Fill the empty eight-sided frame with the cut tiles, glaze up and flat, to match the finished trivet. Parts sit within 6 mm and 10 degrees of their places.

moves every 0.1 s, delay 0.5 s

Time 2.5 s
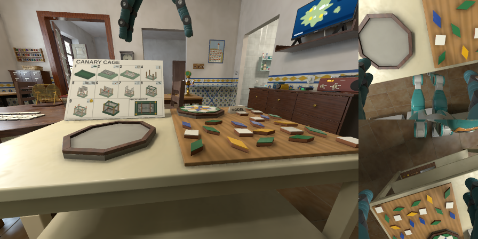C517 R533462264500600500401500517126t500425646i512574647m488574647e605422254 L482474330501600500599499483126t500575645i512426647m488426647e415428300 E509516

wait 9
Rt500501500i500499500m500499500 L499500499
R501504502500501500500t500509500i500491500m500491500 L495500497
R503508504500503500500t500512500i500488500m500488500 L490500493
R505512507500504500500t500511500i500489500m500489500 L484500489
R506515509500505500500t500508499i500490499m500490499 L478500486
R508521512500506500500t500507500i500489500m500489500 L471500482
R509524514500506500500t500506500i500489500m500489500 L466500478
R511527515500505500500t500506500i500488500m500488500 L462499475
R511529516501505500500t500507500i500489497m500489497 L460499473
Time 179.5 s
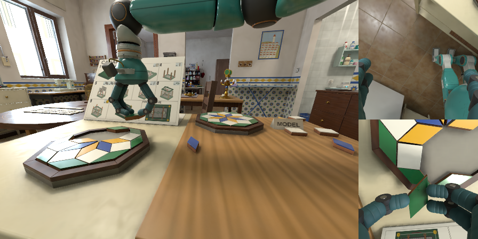C516 R464526338500600499404500527021t500480629i512518630m488518631e534463322 L400473245501600500595499531126t500575645i512426647m488426647e370448185 E481516

R484511499500504501500
R492509499
R497505500500501500500
hold
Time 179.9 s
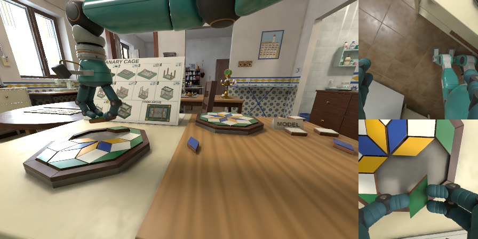C516 R446527336501600499406501535020t500480629i512518630m488518631e517465316 L400473245501600500595499531126t500575645i512426647m488426647e370448185 E481516

hold
hold
R501503501
R501506501501501500500
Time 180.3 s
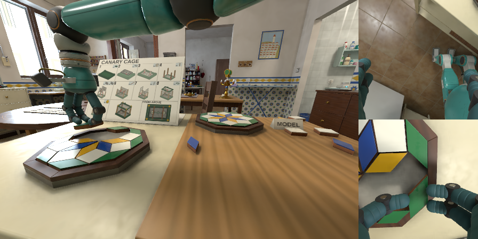C516 R438531335500600500408500540020t500480629i512518631m488518631e508469310 L400473245501600500595499531126t500575645i512426647m488426647e370448185 E481516

R501509500
R500510500
R499509501
R499506501
hold
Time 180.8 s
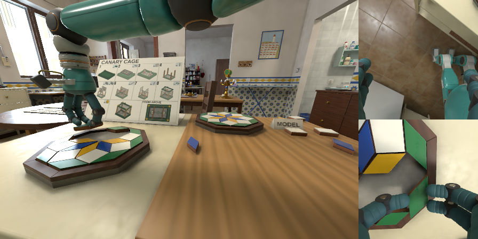C516 R438532336500600500409500540020t500480629i512518631m488518631e508469310 L400473245501600500595499531126t500575645i512426647m488426647e370448185 E481516

hold
hold
Rt500503499i500498500m500497499
Rt500501500i500499500m500499500
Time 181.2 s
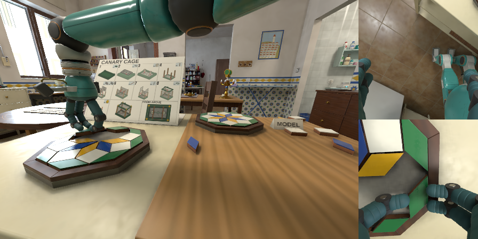C516 R438536336500600501409500541020t500480629i512518631m488518631e508471310 L400473245501600500595499531126t500575645i512426647m488426647e370448185 E481516

Rt500498500i500502500m500502500
Rt500497500i500503500m500503500
hold
Ri500502500
hold
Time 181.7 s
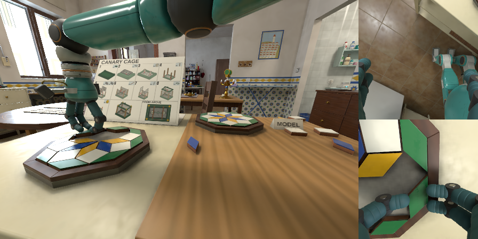C516 R438536336500600501409500541020t500480629i512518631m488518631e507471309 L400473245501600500595499531126t500575645i512426647m488426647e370448185 E481516

hold
R500497500
R500490500
R507487500t500494500i500507499m500507499e510489508
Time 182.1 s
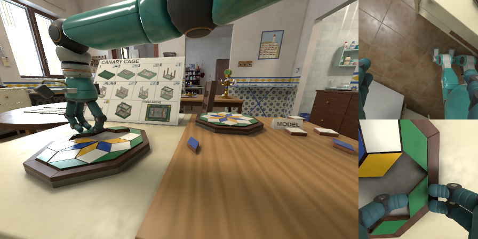C516 R438536336500600501409500541026t500478629i512521631m488521631e507471309 L400473245501600500595499531126t500575645i512426647m488426647e370448185 E481516

R519489500e524489517
R531493502500499500500e537492523
R539496502i500502500e543495524
R546499501499498500500e549495522
R550499501
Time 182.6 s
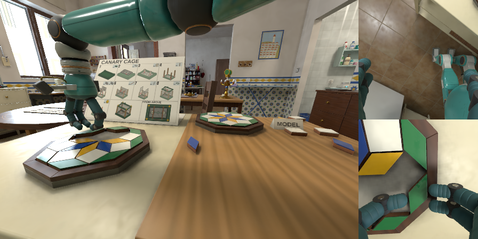C516 R439533336500600501409500541028t500477629i512522631m488522631e509469311 L400473245501600500595499531126t500575645i512426647m488426647e370448185 E481516

R553500501499498500500
R553502501
R552500502500498499500
R552500502e549495503
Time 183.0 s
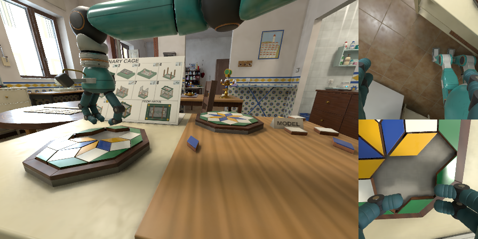C516 R455532338500600501408499538039t500472629i512527630m488528630e528467323 L401475246501600501595499533126t500575645i512426647m488426647e372449185 E481516

R553500502e550493499
R553500501499498500500e551493495
R553499502
R553502501499498499500
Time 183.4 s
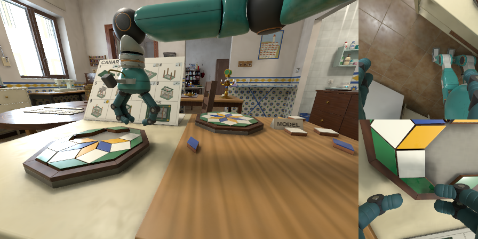C516 R477531337499600501407499537039t500472629i512527630m488528630e551465325 L400473245501600500595499531126t500575645i512426647m488426647e370448185 E481516

R552501502
R552500502500499499500
R553500502500498500500
R553500502500498500500
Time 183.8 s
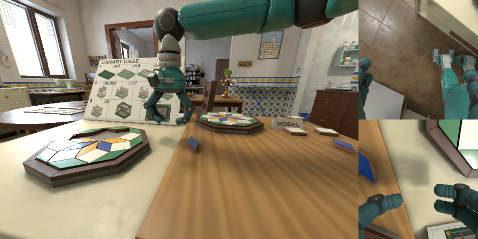C516 R497530337499600500406499535039t500472629i512527630m488528630e568463324 L400473245501600501595499531126t500575645i512426647m488426647e370448185 E481516

R552500501
R552500501500499499500e536489472
R553500502500498500500e534487469
R553500502500498500500
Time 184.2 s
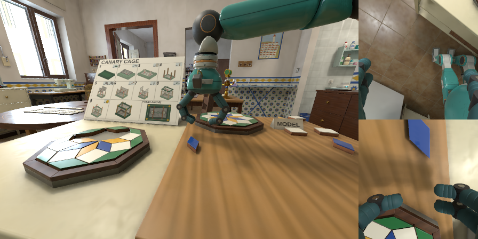C516 R520531338500600500406500533039t500472629i512527630m488528630e589461318 L400473245501600500595499531126t500575645i512426647m488426647e370448185 E481516

R552501502
R552500502500498500500
R552500502
R550501502500498499500
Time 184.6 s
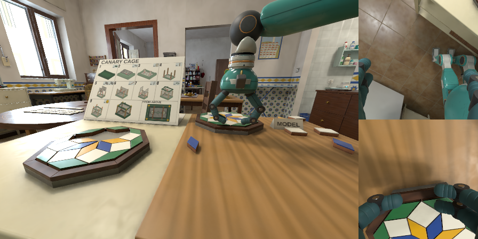C516 R543531338500600500405500531039t500472629i512527630m488528630e607458307 L400473245501600500595499531126t500575645i512426647m488426647e370448185 E481516

R544502501
R536502501500499500500
R529503501500499500500
R520505501
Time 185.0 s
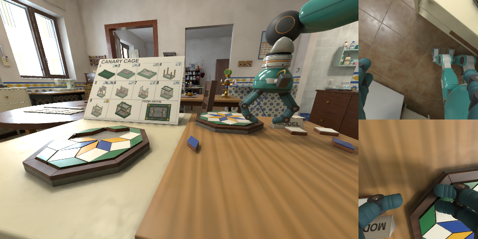C516 R567529339499600500403499526039t500472629i512527630m488528630e621451291 L400472242501600501594499533126t500575645i512426647m488426647e371447182 E481516

R512504501500499499500
hold
R501500500
hold
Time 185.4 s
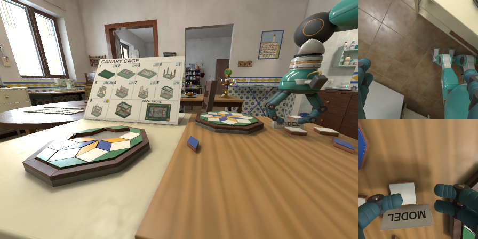C516 R585533342499600500403499525039t500472629i512527630m488528630e626450284 L401475246501600500595499533126t500575645i512426647m488426647e372450185 E481516

hold
R500505501500499500500
R501510501
R501511501500499500500
R500509500
hold
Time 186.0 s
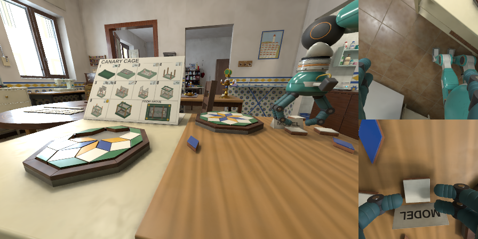C516 R587531340500600500403500523039t500472629i512527630m488528630e625447282 L400472242501600500594499533126t500575645i512426647m488426647e371447182 E481516

hold
R500500500
Rt500507500i500495500m500495500
hold
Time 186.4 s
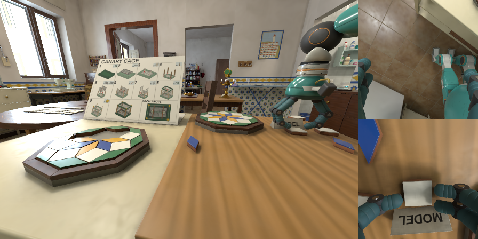C516 R587535340500600500402500522039t500472629i512527630m488528630e625448283 L400472242501600500594499533126t500575645i512426647m488426647e371447182 E481516

Ri500495500
Rt500498500i500499500m500500501
Rt500500498i500499499m500499499
Rt500502498i500498499m500498499
R500497500t500502499
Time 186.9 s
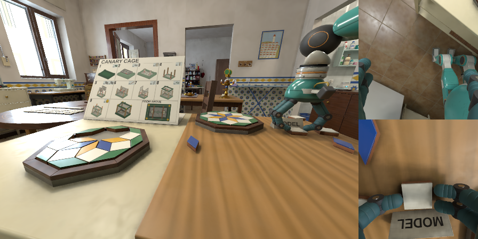C516 R587536340500600500402500522034t500474629i512525630m488526630e625448283 L400472242501600500594499533126t500575645i512426647m488426647e371447182 E481516

R501490500t500503500i500497500m500498500
R496484500500499500500t500503499i500497499
R488480499500498500500t500504498i500496499m500497499
R477481498500497500500t500505498m500496499
R465487496500495500500i500495499
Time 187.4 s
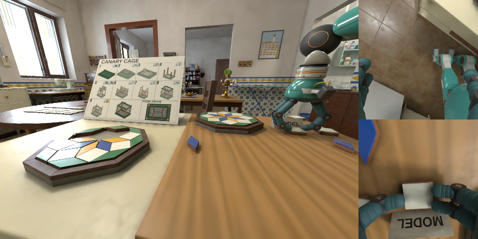C516 R587536340500600500402500522032t500475629i512524630m488524630e625448283 L400472242501600500594499533126t500575645i512426647m488426647e371447182 E481516

R455493496500494500500
R448497495500494500500i500495498
R445499495500494500500t500506498e481507531
R445500495500495501500
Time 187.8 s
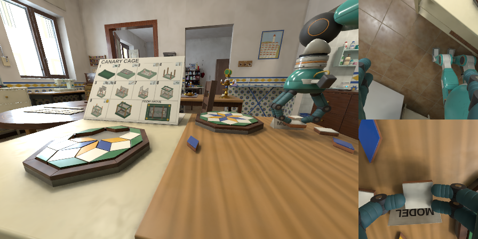C516 R584530342500600500402500520032t500475629i512524631m488524630e626450284 L401475246501600500595499533126t500575645i512426647m488426647e372450186 E481516

R446500496500495501500
R446501495500494500500
R446500495500494500500
R446499495500494500500
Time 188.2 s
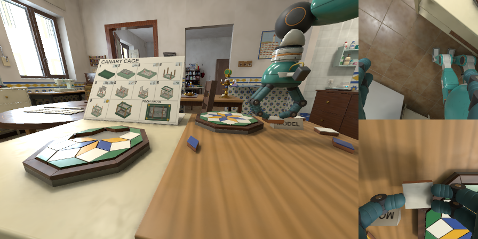C516 R565529340500600500401500512032t500475630i512524631m488524631e622453292 L401475246501600500595499533126t500575645i512426647m488426647e372450186 E481516

R446499496500494500500
R446500495500494501500e455506527
R446500495500494501500e455504523
R446499495500494500500e450505521
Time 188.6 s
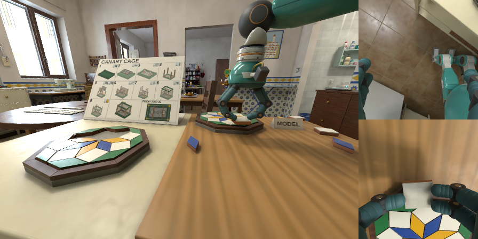C516 R539529338500600500400500503032t500475630i512524631m488524631e607458310 L401475246501600500595499533126t500575645i512426647m488426647e372450185 E481516

R446500495500495500500e451505517
R446500495500495501500
R446500496500494501500
R446500495500494500500
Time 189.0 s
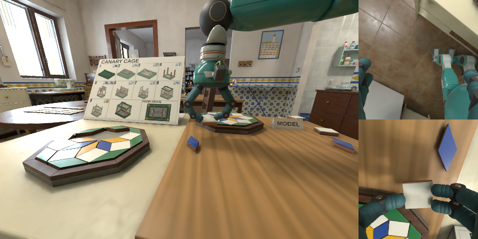C516 R513526333500600500400500493032t500475630i512524631m488524631e586458320 L400472242501600500594499533126t500575645i512426647m488426647e371447182 E481516

R446499495500494500500
R445499495500494501500e446500498
R446500495501494501500e447499494
R446500495501494501500
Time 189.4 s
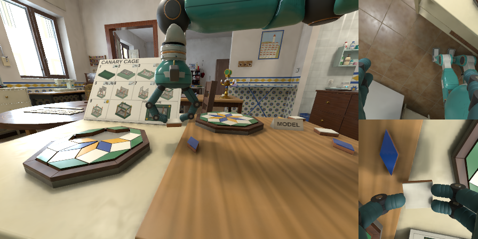C516 R495527332500600500401500488032t500475630i512524631m488524631e572461324 L400473245501600500595499531126t500575645i512426647m488426647e370448185 E481516

R448501496500494500500
R450501496500495500500
R455503496501495501500
R462505497501494501500
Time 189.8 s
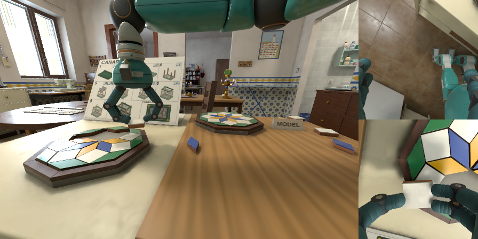C516 R468527330500600500402500478032t500475630i512524631m488524631e542463324 L400473245501600500595499531126t500575645i512426647m488426647e370448185 E481516

R472508498500495501500
R481509499500496501500
R490508500
R497504500501499500500
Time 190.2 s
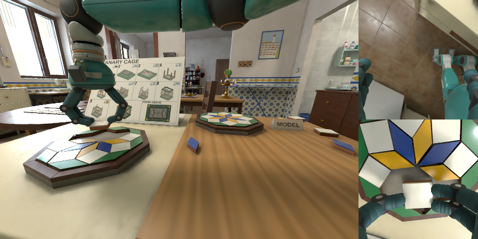C516 R447528328500600500405500470032t500475630i512524631m488524631e520466317 L400474245501600500595499531126t500575645i512426647m488426647e370448185 E481516

hold
hold
hold
R501501501
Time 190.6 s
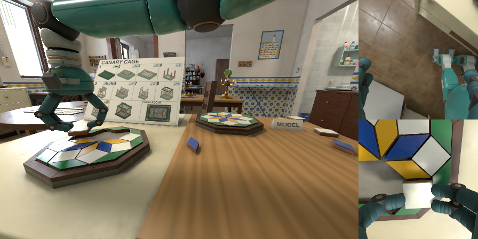C516 R438532327500600499407499464032t500475630i512524631m488524631e511469312 L400474245501600500595499531126t500575645i512426647m488426647e370448185 E481516

R503504502
R503507502
R501508501
R499506499
R498504499
